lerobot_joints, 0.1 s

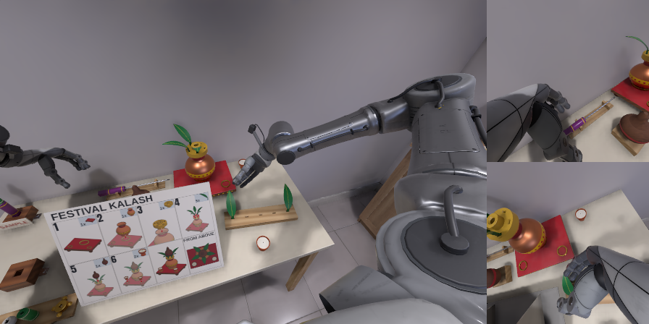R joints 70 80 -92 125 79 -34 123, 555 -217 891, -13 84 -53, 55 -38 -74, 43, tips 14 23 134, 24 82 135, 6 82 135, -11 81 132. L joints 76 54 -77 61 118 -50 -2, 799 292 926, -21 -32 -92, -92 38 8, 79, tips 11 -3 134, 25 -98 136, 6 -99 135, -12 -99 131. Torso joints 694. Base. Head -26 42. Camera 131 -38 1399, 66 -33 -67, -44 -90 0
{"right_j1.pos": 70.3, "right_j2.pos": 79.9, "right_j3.pos": -92.5, "right_j4.pos": 125.3, "right_j5.pos": 79.3, "right_j6.pos": -33.9, "right_j7.pos": 122.6, "right_grip.pos": 42, "right_thumb_x.pos": 14.0, "right_thumb_y.pos": 22.7, "right_thumb_z.pos": 133.8, "right_index_x.pos": 24.5, "right_index_y.pos": 81.7, "right_index_z.pos": 135.4, "right_middle_x.pos": 6.4, "right_middle_y.pos": 82.3, "right_middle_z.pos": 135.3, "right_ring_x.pos": -11.3, "right_ring_y.pos": 80.7, "right_ring_z.pos": 131.8, "left_j1.pos": 76.1, "left_j2.pos": 53.7, "left_j3.pos": -76.9, "left_j4.pos": 60.9, "left_j5.pos": 117.6, "left_j6.pos": -49.7, "left_j7.pos": -2.2, "left_grip.pos": 77, "left_thumb_x.pos": 10.7, "left_thumb_y.pos": -2.9, "left_thumb_z.pos": 134.4, "left_index_x.pos": 24.6, "left_index_y.pos": -98.3, "left_index_z.pos": 135.6, "left_middle_x.pos": 6.2, "left_middle_y.pos": -98.8, "left_middle_z.pos": 135.4, "left_ring_x.pos": -11.7, "left_ring_y.pos": -99.0, "left_ring_z.pos": 131.4, "t1.pos": 694.2, "forward.pos": 0.0, "left.pos": 0.0, "turn_left.pos": 0.0, "pan.pos": -26.1, "tilt.pos": 42.0}

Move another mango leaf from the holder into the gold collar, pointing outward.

{"right_j1.pos": 64.8, "right_j2.pos": 80.0, "right_j3.pos": -92.9, "right_j4.pos": 122.0, "right_j5.pos": 91.4, "right_j6.pos": -25.0, "right_j7.pos": 106.1, "right_grip.pos": 38, "right_thumb_x.pos": 14.0, "right_thumb_y.pos": 23.7, "right_thumb_z.pos": 133.8, "right_index_x.pos": 24.5, "right_index_y.pos": 77.7, "right_index_z.pos": 135.4, "right_middle_x.pos": 6.3, "right_middle_y.pos": 78.2, "right_middle_z.pos": 135.5, "right_ring_x.pos": -11.3, "right_ring_y.pos": 79.6, "right_ring_z.pos": 131.8, "left_j1.pos": 76.0, "left_j2.pos": 53.6, "left_j3.pos": -76.9, "left_j4.pos": 60.7, "left_j5.pos": 117.6, "left_j6.pos": -49.7, "left_j7.pos": -2.3, "left_grip.pos": 76, "left_thumb_x.pos": 10.6, "left_thumb_y.pos": -3.0, "left_thumb_z.pos": 134.4, "left_index_x.pos": 24.6, "left_index_y.pos": -98.2, "left_index_z.pos": 135.9, "left_middle_x.pos": 6.3, "left_middle_y.pos": -98.7, "left_middle_z.pos": 135.4, "left_ring_x.pos": -11.7, "left_ring_y.pos": -98.9, "left_ring_z.pos": 131.4, "t1.pos": 693.8, "forward.pos": 0.0, "left.pos": -0.2, "turn_left.pos": 0.0, "pan.pos": -26.0, "tilt.pos": 42.0}
